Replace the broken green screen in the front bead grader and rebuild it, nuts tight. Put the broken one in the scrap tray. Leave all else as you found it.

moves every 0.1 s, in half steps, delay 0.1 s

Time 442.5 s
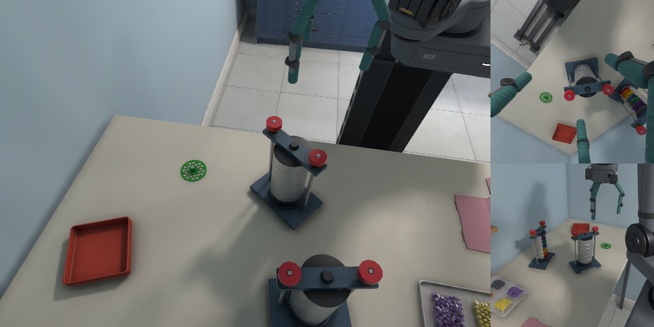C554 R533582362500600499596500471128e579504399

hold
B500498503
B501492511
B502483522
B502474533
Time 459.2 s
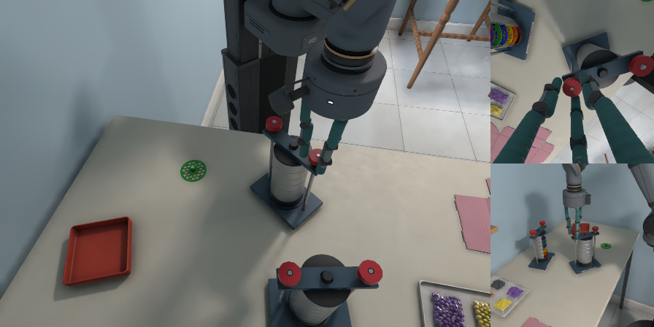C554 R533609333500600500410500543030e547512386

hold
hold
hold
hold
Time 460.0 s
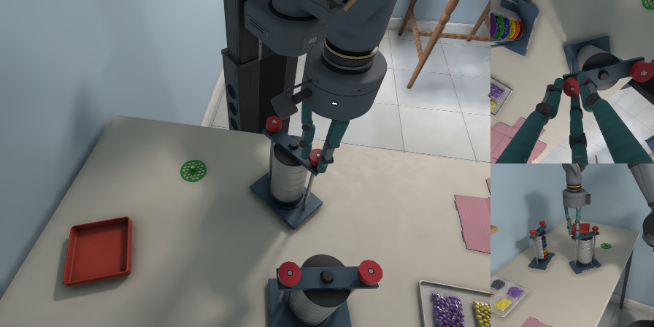C554 R533609333500600499401500514029e547512386

R500500500503398501500
R500500500503392501500
R500500500503390501500
R500500500503388501500
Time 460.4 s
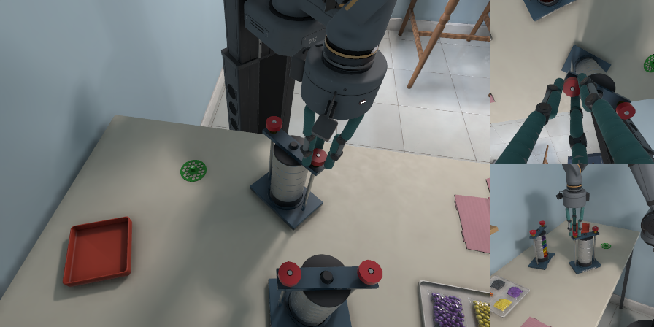C554 R533609333500600499416499447029e546511386

R500500500503388501500
R500500500503388501500
R500500500503390501500
R500500500503390501500
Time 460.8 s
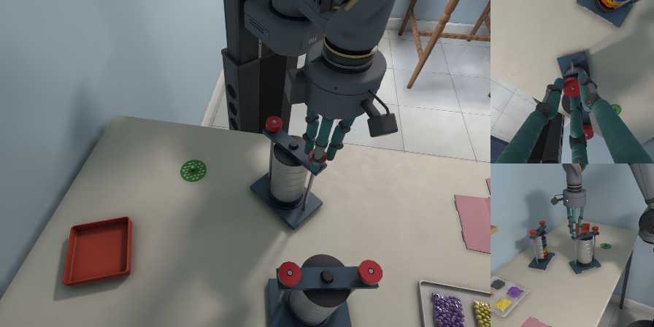C554 R533609333500600499484499401029e543510386

R499500498503390501500
R499500498501390502500
R500500500501388502500
R500500500501388502500
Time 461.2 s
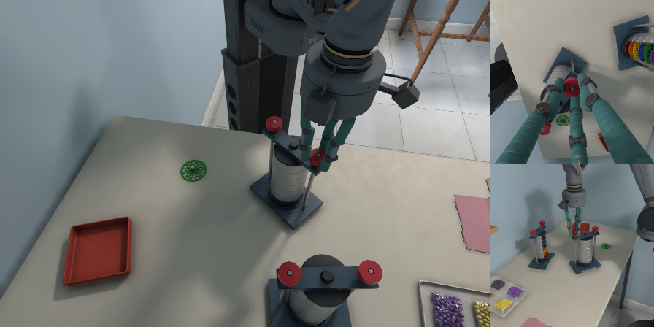C554 R533609333500600500562500421029e541509386

R500500500501390502500e482496498
R502500499501388502500
R502500499501390502500
R502500499503390501500
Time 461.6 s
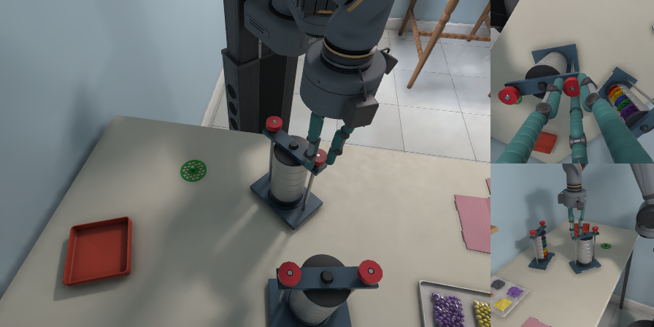C554 R533609333500600499600500493029e537508386

R502500499503388501500
R502500499501388502500
R500500500501390502500
R500500500503390501500
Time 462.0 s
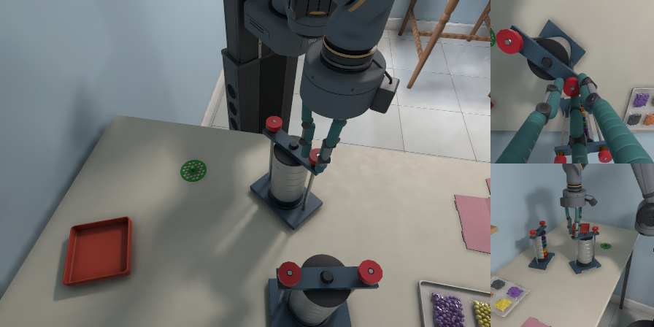C554 R533608333500600499564500576029e534508386

R500500500503390501500
R500500500501390502500
R500500500501390502500
R500500500501390502500
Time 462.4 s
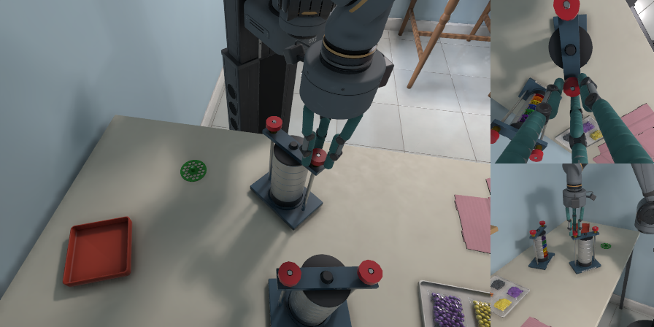C554 R533608333501600499497501600029e531508386

R500500500501390502500
R500500500501388502500
R500500500501392502500
R500500500501408502500
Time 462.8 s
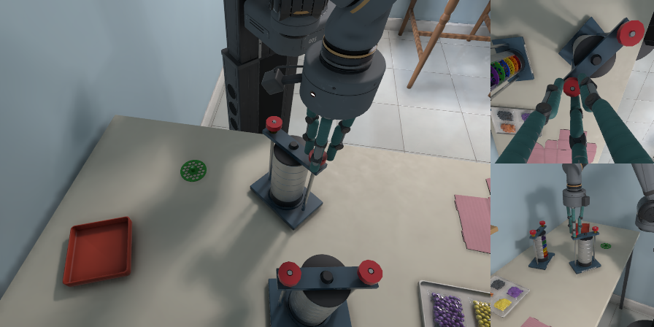C554 R533608333501600500419501559029e528508386

R500500500501428502500
R500500500501458502500
R500500500499486503512
hold
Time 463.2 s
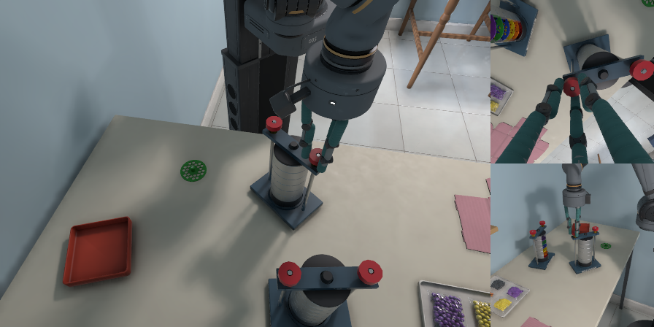C554 R533608333500600499407500536032e527508386

R498500501501500502500
hold
hold
hold
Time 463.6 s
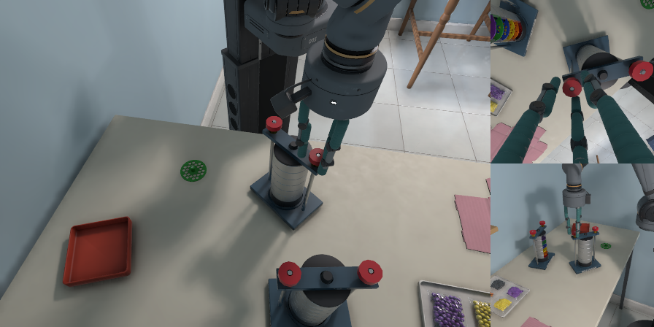C554 R533608333500600500407500536041e527508386

hold
R502500499500528500500
R502500499500560500500
R500500500500586500500
R500500500498602501500
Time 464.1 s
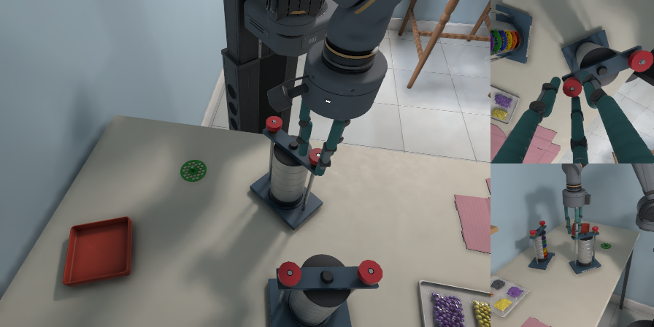C554 R533608333500600500421500562041e528508386

R500500500498608501500
R500500500500610500500
R500500500500612500500
R500500500498612501500
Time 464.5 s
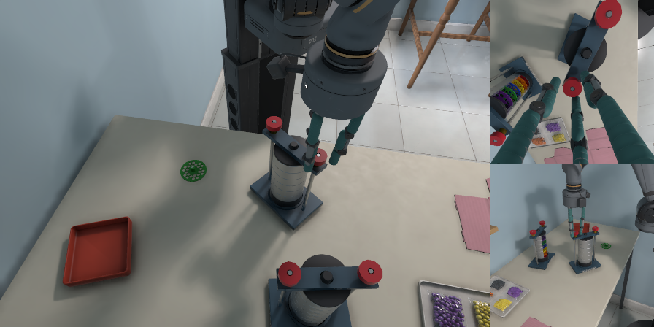C554 R533608333500600500491500600041e531508386

R501500502498610501500
R501500502500610500500
R500500500500610500500
R499500498498610501500
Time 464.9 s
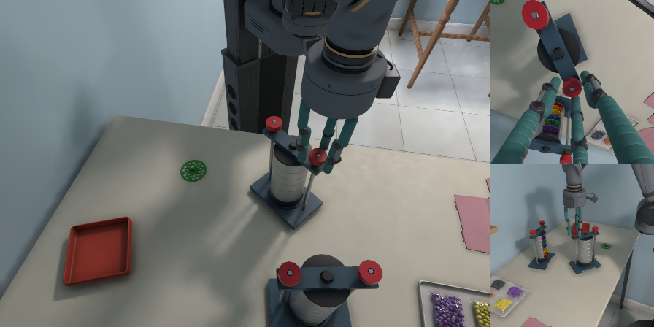C554 R533608333500600500568500573041e534508386

R502500499498610501500
R503500501500610500500
R500500500500610500500
R497500499498610501500
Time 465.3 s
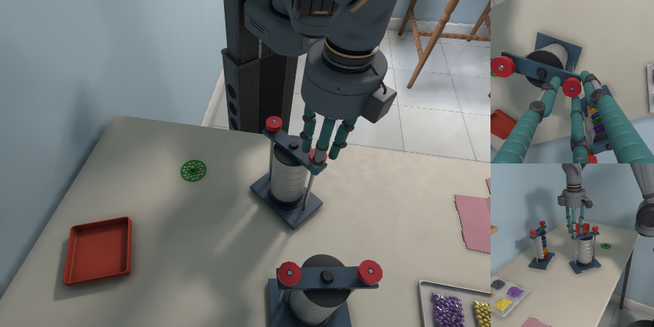C554 R533608333500600500600500499041e537508386

R500500500498612501500
R500500500500612500500
R500500500500610500500
R500500500498610501500
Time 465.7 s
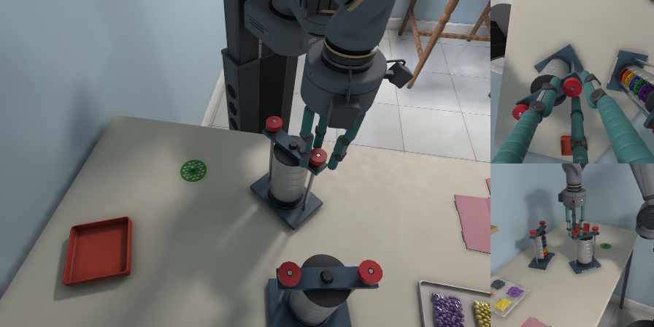C554 R533608333500600500566500425041e540509386

R500500500498610501500
R500500500500610500500
R500500500500610500500
R500500500501610502500
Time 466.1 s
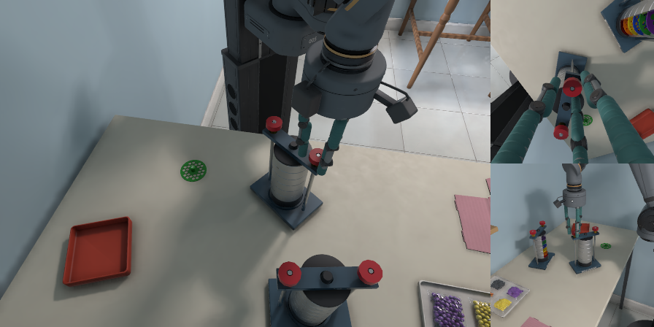C554 R533608333501600500489500401041e542510386

R500500500499610503500
R500500500498610501500
R500500500500610500500
R500500500500610500500
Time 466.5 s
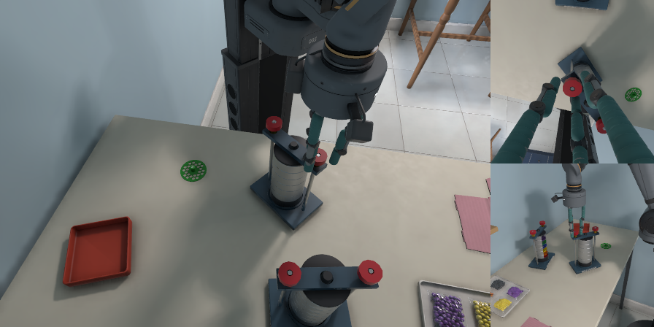C554 R533608333500600500419500442041e545511386

R500500500500610500500
R502498499498608501500
R500500500501592502500
R500500500501572502500
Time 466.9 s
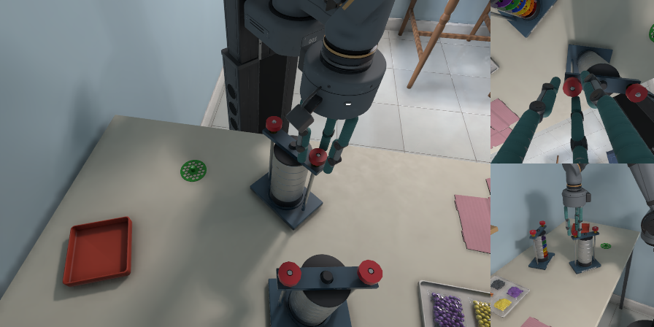C554 R533608333500600499402500518041e547512386

R500500500500540500500
hold
hold
R500500500500500500500
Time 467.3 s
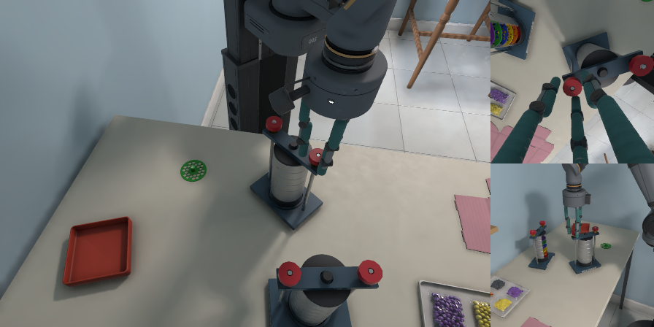C554 R533608333500600500409500543041e547512386

hold
R500500500500500500479
hold
hold
hold
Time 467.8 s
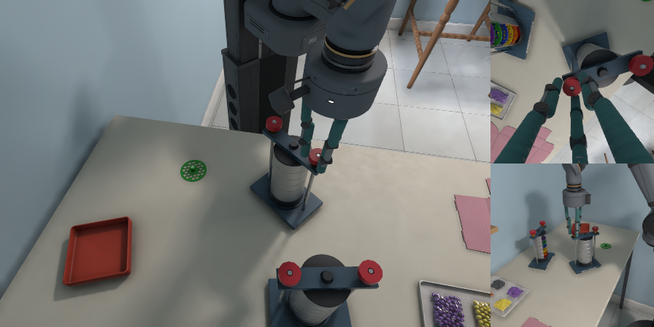C554 R533608333500600500409500542030e547512386

hold
hold
hold
hold
